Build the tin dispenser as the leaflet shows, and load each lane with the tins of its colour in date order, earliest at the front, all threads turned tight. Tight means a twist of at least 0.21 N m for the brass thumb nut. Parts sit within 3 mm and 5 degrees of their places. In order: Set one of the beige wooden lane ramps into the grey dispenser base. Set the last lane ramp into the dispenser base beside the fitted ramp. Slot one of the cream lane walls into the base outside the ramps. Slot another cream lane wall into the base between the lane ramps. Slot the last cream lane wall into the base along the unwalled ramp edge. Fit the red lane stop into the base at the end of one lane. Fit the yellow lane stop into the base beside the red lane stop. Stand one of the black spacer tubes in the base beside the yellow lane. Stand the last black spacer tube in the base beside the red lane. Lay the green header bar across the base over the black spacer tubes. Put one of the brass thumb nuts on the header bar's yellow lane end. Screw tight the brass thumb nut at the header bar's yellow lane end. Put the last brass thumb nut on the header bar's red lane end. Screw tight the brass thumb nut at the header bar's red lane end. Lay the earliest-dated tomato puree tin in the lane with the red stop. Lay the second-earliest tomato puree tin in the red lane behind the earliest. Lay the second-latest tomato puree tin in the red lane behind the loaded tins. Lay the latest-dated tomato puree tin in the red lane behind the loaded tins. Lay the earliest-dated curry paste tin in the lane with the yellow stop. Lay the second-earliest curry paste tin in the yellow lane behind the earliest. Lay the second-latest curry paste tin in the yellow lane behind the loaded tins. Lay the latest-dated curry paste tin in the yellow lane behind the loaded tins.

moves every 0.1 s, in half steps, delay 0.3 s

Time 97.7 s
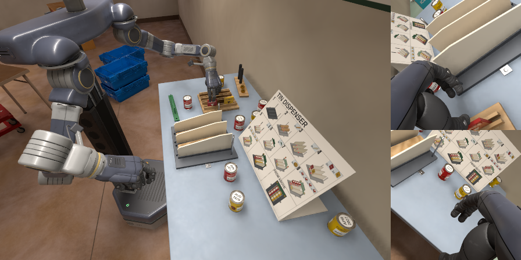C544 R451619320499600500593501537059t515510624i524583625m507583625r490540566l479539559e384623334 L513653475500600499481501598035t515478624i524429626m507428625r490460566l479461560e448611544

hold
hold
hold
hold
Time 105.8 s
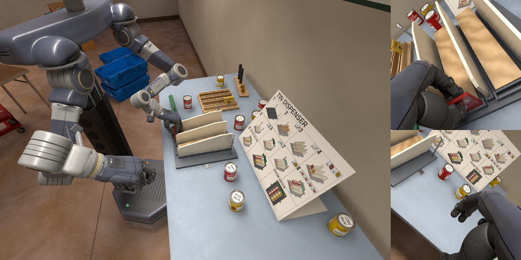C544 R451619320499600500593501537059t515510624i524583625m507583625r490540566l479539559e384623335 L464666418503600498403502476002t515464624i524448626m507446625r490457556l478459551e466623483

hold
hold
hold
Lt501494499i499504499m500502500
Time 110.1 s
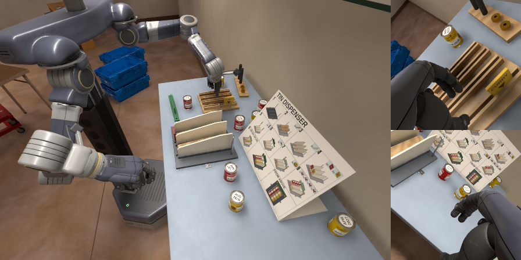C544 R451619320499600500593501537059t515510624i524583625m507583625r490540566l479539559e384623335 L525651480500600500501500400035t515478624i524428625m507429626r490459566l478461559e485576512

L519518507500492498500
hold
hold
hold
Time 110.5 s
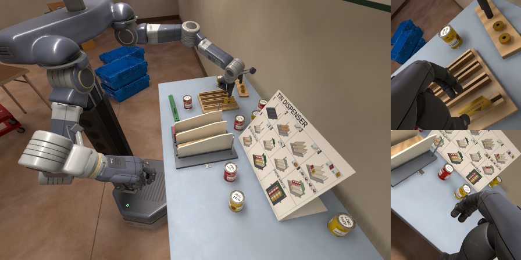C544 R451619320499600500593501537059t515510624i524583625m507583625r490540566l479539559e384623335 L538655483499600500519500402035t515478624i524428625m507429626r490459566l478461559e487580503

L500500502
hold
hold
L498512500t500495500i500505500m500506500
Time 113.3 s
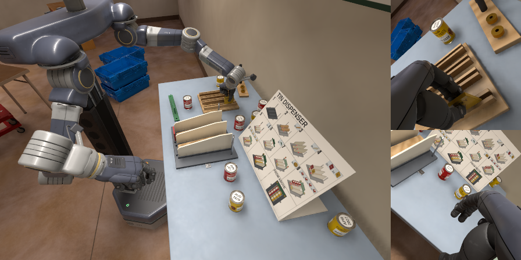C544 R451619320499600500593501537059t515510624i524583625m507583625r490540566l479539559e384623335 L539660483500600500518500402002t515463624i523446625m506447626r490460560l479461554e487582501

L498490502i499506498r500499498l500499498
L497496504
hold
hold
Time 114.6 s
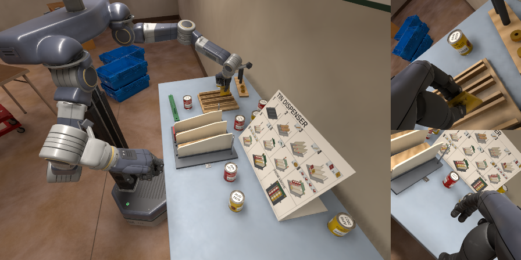C544 R457619334499600500589501546059t515510624i524583625m507583625r490540566l479539559e388623342 L529653504500600501528501404002t515463624i523446625m506447626r489457556l478458551e474579520

hold
hold
hold
hold
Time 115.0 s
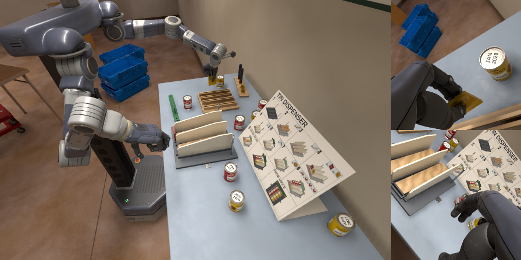C544 R459618347500600499585501552059t515510624i524583625m507583625r490540566l479539559e391623348 L517653523500600499535499406002t515463624i523446625m506447626r489457556l478458551e463579532

hold
hold
hold
hold
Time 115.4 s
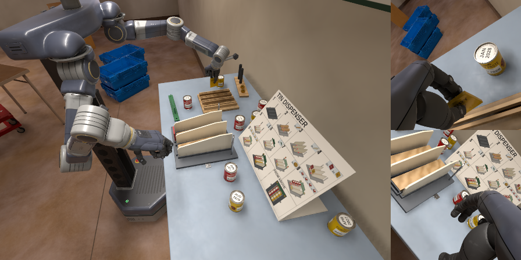C544 R460619345499600500585501552059t515510624i524583625m507583625r490540566l479539559e391623348 L519653520500600500535500406002t515463624i523446625m506447626r489457556l478458551e463579532

hold
L496496499
L482482501500506500500
L466464498498512498500
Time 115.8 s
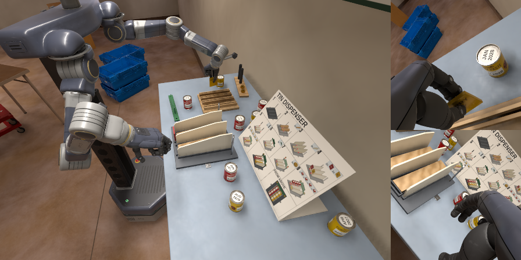C544 R460619345499600500585501552059t515510624i524583625m507583625r490540566l479539559e391623348 L518653521500600500535500406002t515463624i523446625m506447626r489457556l478458551e463579532

L442452492498522498500
L423448487498530498500e471460564
L419450474498534498500e474448546
L422456456500536500500e486442520
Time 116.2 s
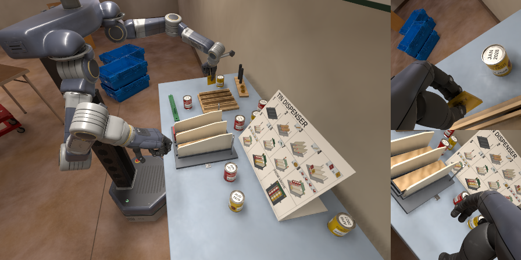C544 R460619346499600500585501552059t515510624i524583625m507583625r490540566l479539559e391623348 L511646519501600500525499403002t515463624i523446625m506447626r489457556l478458551e460574540

L434468436500536500500e501454492
L447478420498538500500e511452471
L459486408498538500500e523468449
L467492399498536500500e529490440
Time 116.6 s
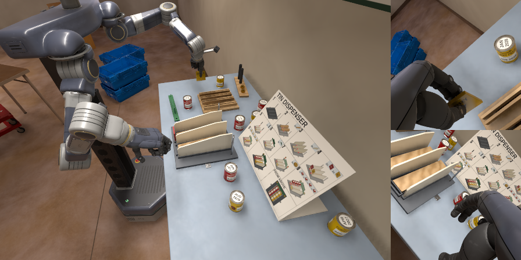C544 R460619346499600500585501552059t515510624i524583625m507583625r490540566l479539559e391623348 L495637510503600499498499400002t515463624i523446625m506447626r489457556l478458551e457563546

L471498396498536498500t500489496e530502432
L473500396498536498500e527502425
L473500396498536500500
L475498396498536498500
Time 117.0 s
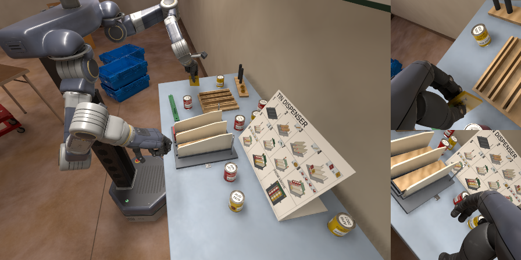C544 R460619345499600500585501552059t515510624i524583625m507583625r490540566l479539559e391623348 L488635487504600497470498405002t515463624i523446625m506447626r489457556l478458551e462559533

L475498398496536497500e513506421
L475500398496538497500e509500424
L475500398498538498500e505506422
L473500396498536498500e501506423
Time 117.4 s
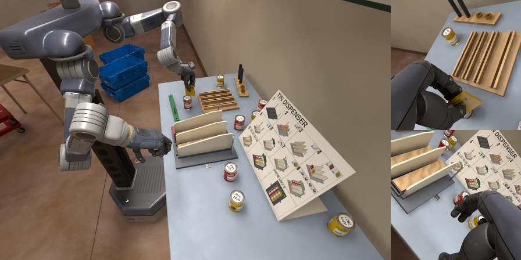C544 R460619345499600500585501552059t515510624i524583625m507583625r490540566l479539559e391623348 L483635463504600495445498417002t515463624i523446625m506447626r489457556l478458551e467560516

L473498396498536498500e495504422
L475498398498536498500e490502425
L475500398496536497500e487502431
L475500398496536497500e484506430
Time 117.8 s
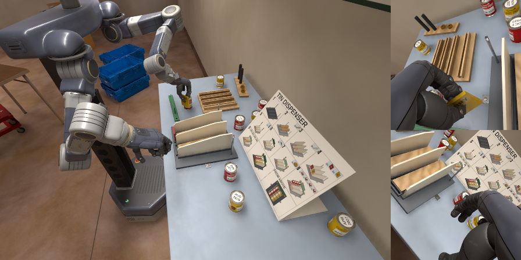C544 R460619345499600500585501552059t515510624i524583625m507583625r490540566l479539559e391623348 L477635440504600494423499436002t515463624i523446625m506447626r489457556l478458551e467561498

L475504398498536498500e480512430
L475512398498534498500e479526435
L477532407496530497500
L481556422496526497500
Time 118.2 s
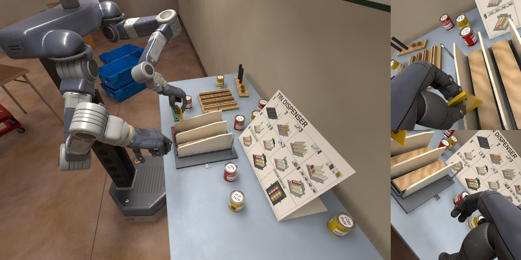C544 R460619346499600500585501552059t515510624i524583625m507583625r490540566l479539559e391623348 L472636416503600492408499460002t515463624i523446625m506447626r489457556l478458551e463562482

L486578449498518498500
L493588472498510500500e481550470
L495578491498504500500e487540484
L498556502e490532488
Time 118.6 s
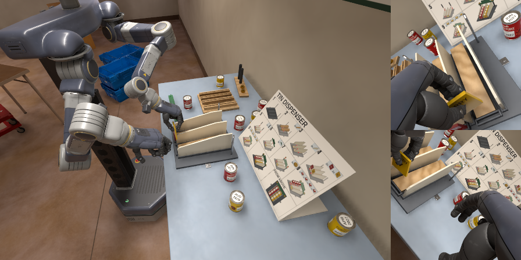C544 R460619345499600500585501552059t515510624i524583625m507583625r490540566l479539559e391623348 L469647398502600491402500478002t515463624i523446625m506447626r489457556l478458551e458572469

L499530504
hold
hold
hold
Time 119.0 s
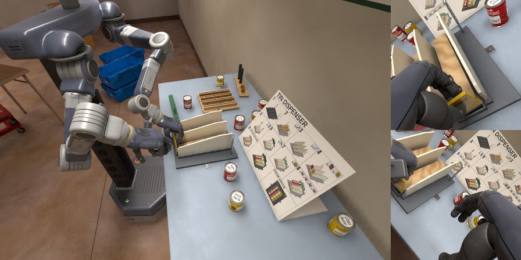C544 R460619346499600500585501552059t515510624i524583625m507583625r490540566l479539559e391623348 L468661396502599490402500480002t515463624i523446625m506447626r489457556l478458551e456579467

hold
hold
L497498504
hold
L499498504
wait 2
L498498502500502500500
L497498504502506498500
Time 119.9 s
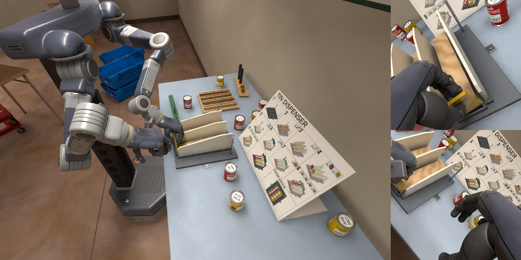C544 R460619345499600500585501552059t515510624i524583625m507583625r490540566l479539559e391623348 L468661397502599490402500480002t515463624i523446625m506447626r489457556l478458551e456579467

L499498506502508498500
L497502506
L497506504500502500500
L496508501
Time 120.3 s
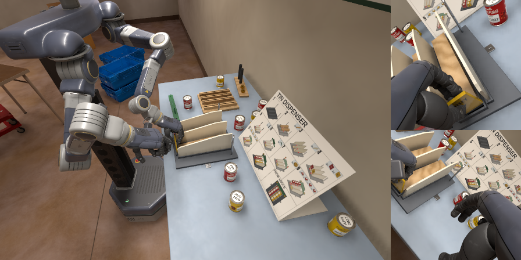C544 R460619345499600500585501552059t515510624i524583625m507583625r490540566l479539559e391623348 L468660397503600491401501484002t515463624i523446625m506447626r489457556l478458551e457579468

L496508501
hold
L495502503
L499500504
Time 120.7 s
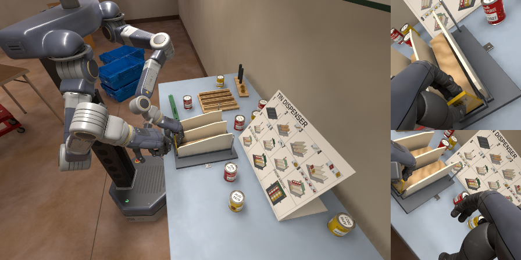C544 R460619345499600500585501552059t515510624i524583625m507583625r490540566l479539559e391623348 L468662397502600491401501485002t515463624i523446625m506447626r489457556l478458551e457580468

L505500507
L503500507
L495502505502500500500
L493504503504500501500
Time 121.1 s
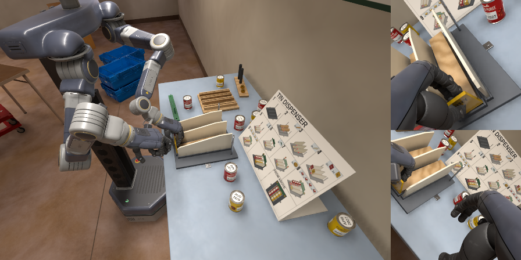C544 R460619345499600500585501552059t515510624i524583625m507583625r490540566l479539559e391623348 L469663398502600491401501485002t515463624i523446625m506447626r489457556l478458551e457580468

L496506499506500501500
L498508498508500501500
L499510496508500501500
L499510496508500501500
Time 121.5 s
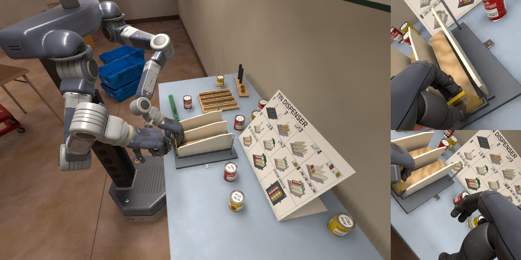C544 R460619345499600500585501552059t515510624i524583625m507583625r490540566l479539559e391623348 L468664398502600494401501485002t515463624i523446625m506447626r489457556l478458551e456581467

L500508498508500501500
L498504500506500501500
hold
hold
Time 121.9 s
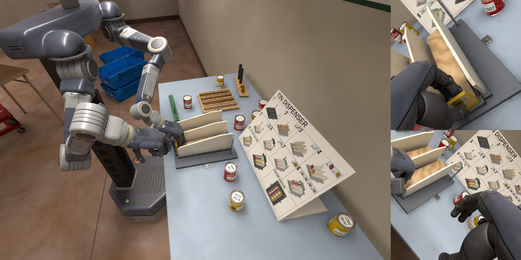C544 R460619345499600500585501552059t515510624i524583625m507583625r490540566l479539559e391623348 L468666397500600500401501485001t515463624i523446625m506447626r489457556l478458551e453583464

hold
Lt500494498i499504498m500504498
Lt500499500i500501500m500501500
Lt500501500i500499500m500499500
Lt500502500i500497500m500497500
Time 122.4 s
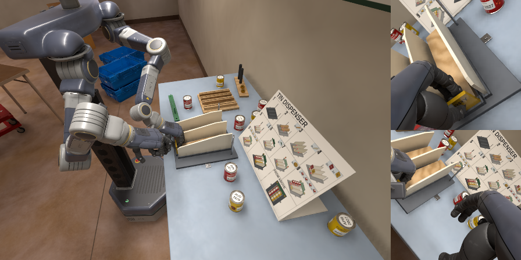C544 R460619345499600500585501552059t515510624i524583625m507583625r490540566l479539559e391623348 L468666397500600502401500485002t515463624i523446625m506447626r489457556l478458551e453583463

Lt500503500i500496500m500496500
Lt500506500i500492500m500491500r500501501l500501501
Lt500505500r501503503l501502504
Lt500502500r500502506l500501503
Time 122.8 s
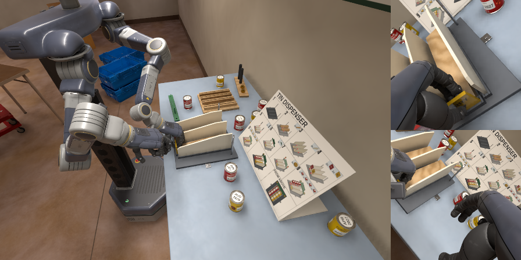C544 R460619345499600500585501552059t515510624i524583625m507583625r490540566l479539559e391623348 L468667397500600502401500485007t515466624i523444625m506444626r489457556l478458551e453583463

Lr500501504l501502505
Lr500500503l500500503
Lr500500502l500500503
Lr500500502l500500502
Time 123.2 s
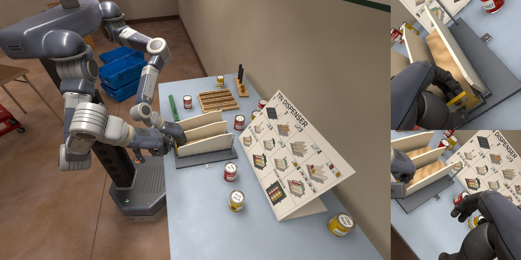C544 R460619345499600500585501552059t515510624i524583625m507583625r490540566l479539559e391623348 L468667397500600502401500485018t515470624i523437625m506437626r490460561l478460555e453583463

L498490502r500500502
L498468502r500500502e506478503
L498444502r500500502l501500501e508462501
L500424502r500500502e511452508
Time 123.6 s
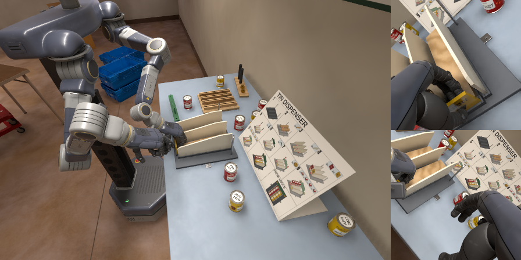C544 R460619345499600500585501552059t515510624i524583625m507583625r490540566l479539559e391623348 L468666397500600502401501485018t515469624i523437625m506436626r490460563l478460558e453583463

L499420504
L497440504r500500501l500501501
L498466502
L498486502
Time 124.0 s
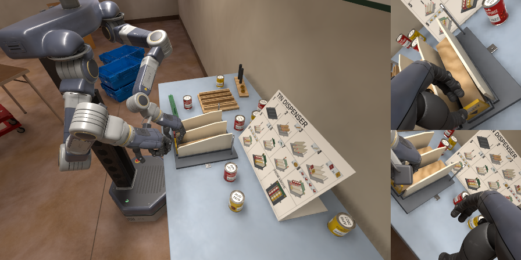C544 R460619345499600500585501552059t515510624i524583625m507583625r490540566l479539559e391622348 L468651397500600501401501485018t515469624i523437625m506436626r490460565l479460559e456573465

hold
hold
hold
hold
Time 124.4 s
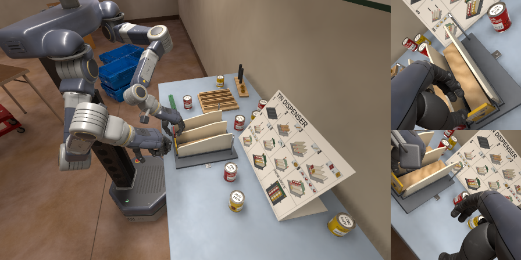C544 R460619345499600500585501552059t515510624i524583625m507583625r490540566l479539559e391623348 L468647397500600502401500485018t515469624i523437625m506436626r490460566l478461560e456571466

B502499500
B512495500
B525489500
B536484499
B539482499
B534484500
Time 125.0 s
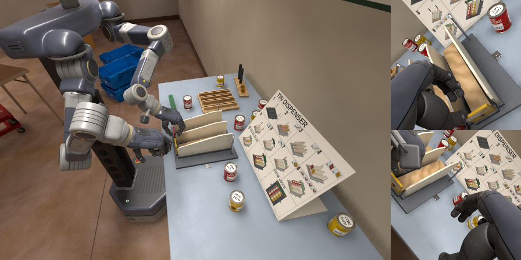C544 R462618345500600500585500552059t515510624i524583625m507583625r490540566l479539559e397622346 L470646396501600501401501485018t515469624i523437625m506436626r490460566l478461560e461571463

B522490500
hold
hold
hold
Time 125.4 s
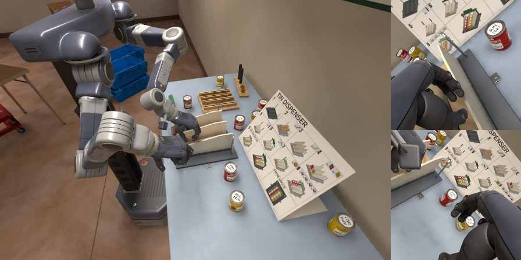C544 R481620336498600500585501552059t515510624i524583625m507583625r490540566l479539559e411622340 L490648388499600502401500485018t515469624i523437625m506436626r490460566l478461560e476571457

hold
hold
hold
hold
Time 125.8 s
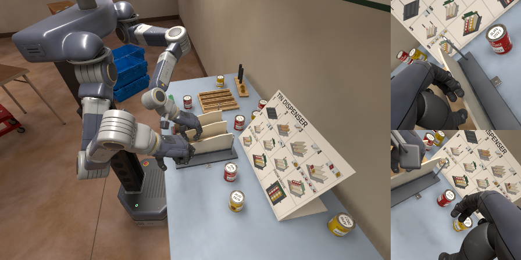C544 R477618338500600500585500552059t515510624i524583625m507583625r490540566l479539559e410623340 L486646389501600501401501485018t515469624i523437625m506436626r490460566l478461560e476571457

hold
hold
hold
L501476504t500506500i500494500m500495499
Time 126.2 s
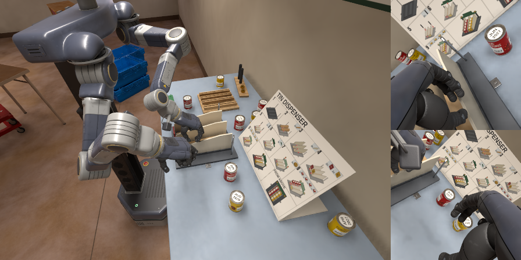C544 R480619337499600500585501552059t515510624i524583625m507583625r490540566l479539559e411622340 L489647388500600502401500485018t515469624i523437625m506436626r490460566l478461560e476571457

L506456513500498500500t500514500i500486500m500486499
L519454544500496500500t500515500i500485500m500485500
L532464576500496500500e537468571
L540478596500496500500m500496500e537472581
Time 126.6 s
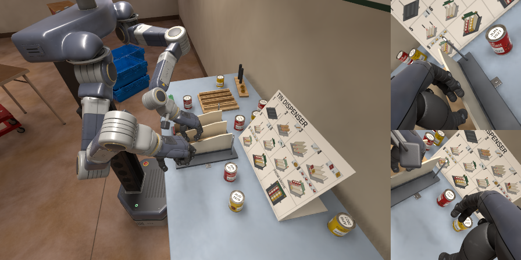C544 R479619337499600500585501552059t515510624i524583625m507583625r490540566l479539559e411623340 L488643389500600501401501485023t515472624i523434625m506434625r490460566l478461560e477569459

L542490600500494500500e533480591
L542494598500494500500e526486588
L542496598500496500500e519482592
L542496598500496500500e512480595
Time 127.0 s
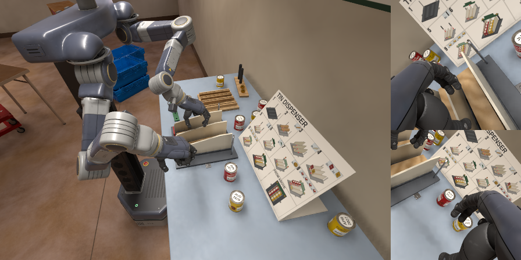C544 R480619337499600500585501552059t515510624i524583625m507583625r490540566l479539559e411622340 L496637406500600501402501481048t515485624i523421625m506421625r490460566l478461560e485563477

L542496600500496500500e505482592
L544494599500496500500
L544494599500494500500
L542496598e485486589
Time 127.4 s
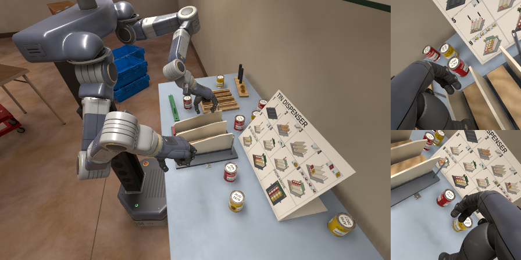C544 R480619337499600500585501552059t515510624i524583625m507583625r490540566l479539559e411622340 L506636428500600501402500478049t515485624i523421625m506421625r490460566l478461560e487559498

L542496598500496500500e479484586
L542494598500494500500e474486581
L542496600500494500500e468486578
L542496600500496500500e465490573
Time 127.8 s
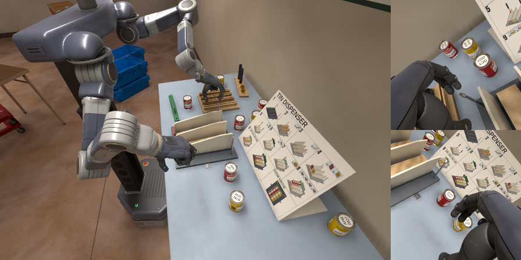C544 R480619337499600500585501552059t515510624i524583625m507583625r490540566l479539559e411622340 L516635450500600501403500475049t515485624i523421625m506421625r490460566l478461560e484556519

L542494598500496500500e464492567
L544496599500496498500e463494561
L544496601500494498500e462496556
L542496600500494500500e463498549
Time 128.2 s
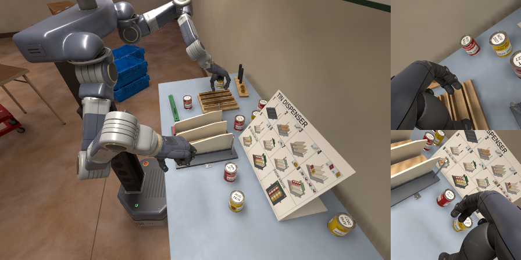C544 R480619337499600500585501552059t515510624i524583625m507583625r490540566l479539559e411623340 L525634472500600500404500471049t515485624i523421625m506421625r490460566l478461560e476553535

L542496598500496500500e467500541
L542496598500496500500e470502535
L542496598500496500500e472506532
L542494598500496498500e475510528
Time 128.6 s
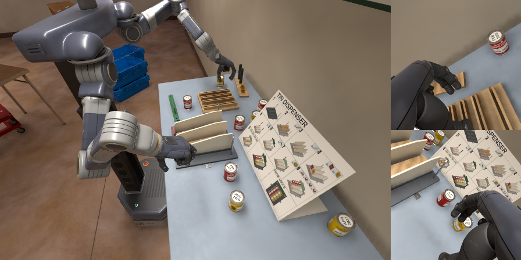C544 R480619337499600500585501552059t515510624i524583625m507583625r490540566l479539559e411623340 L535634494500600500405500467049t515485624i523421625m506421625r490460566l478461560e467552547

L542494598500494498500e480508521
L542496597500494500500e485510516
L542496597500496500500e489518514
L542496598500496498500e494522511
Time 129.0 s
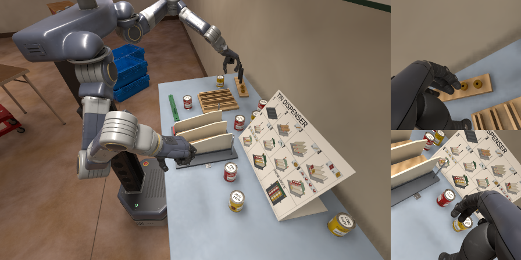C544 R480619337499600500585501552059t515510624i524583625m507583625r490540566l479539559e411623340 L545633516500600501407500464049t515485624i523421625m506421625r490460566l478461560e461553553

L542496598500494498500e499526506
L542498598e506532501
L542500597500496500500e513536494
L540512588500494500500e523542486
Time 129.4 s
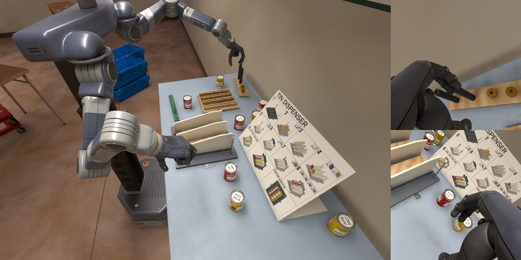C544 R480619337499600500585501552059t515510624i524583625m507583625r490540566l479539559e411623340 L555632538500600500408500461049t515485624i523421625m506421625r490460566l478461560e460558556

L534528577500494498500e525550482
L519540546e521542485
L504542515
L498524502
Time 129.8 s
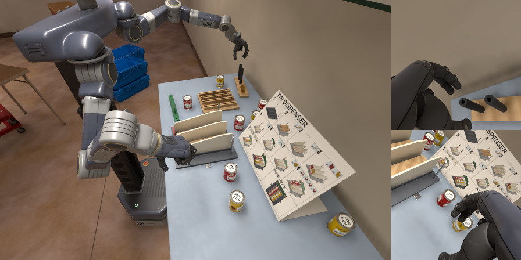C544 R480619337499600500585501552059t515510624i524583625m507583625r490540566l479539559e411623340 L564634559499600499410499457049t515485624i523421625m506421625r490460566l478461560e464567554

hold
hold
hold
hold
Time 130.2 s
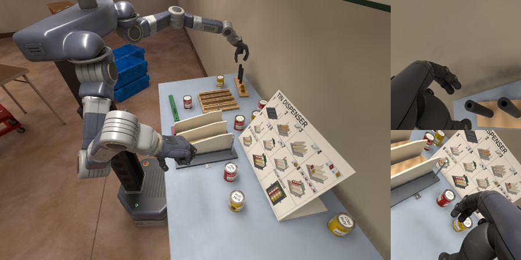C544 R480619337499600500585501552059t515510624i524583625m507583625r490540566l479539559e411622340 L566642563500600500410500457049t515485624i523421625m506421625r490460566l478461560e465571553

hold
L498498498
L499498496
hold
hold
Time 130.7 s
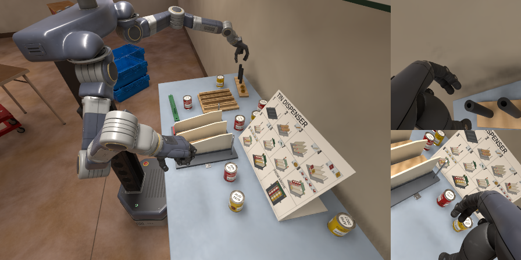C544 R480619337499600500585501552059t515510624i524583625m507583625r490540566l479539559e411622340 L566641563500600500410500456049t515485624i523421625m506421625r490460566l478461560e465571553

hold
L498512500t500494500i500505500m500505500
L498526498
L498532498500498502500t500494500m500505500
L498534498t500496500i500505500m500505500
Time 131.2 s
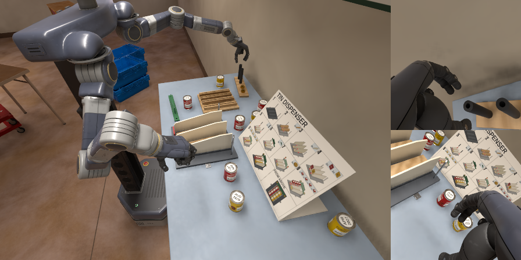C544 R480619337499600500585501552059t515510624i524583625m507583625r490540566l479539559e411622340 L566642562500600500410500456049t515485624i523421625m506421625r490460566l478461560e465572552

L498530498t500496500i500505500m500505500
L498524500t500496500i500505500m500505500
L498510502t500496500i500505500m500505500
L496502499t500496500i500505500m500505500
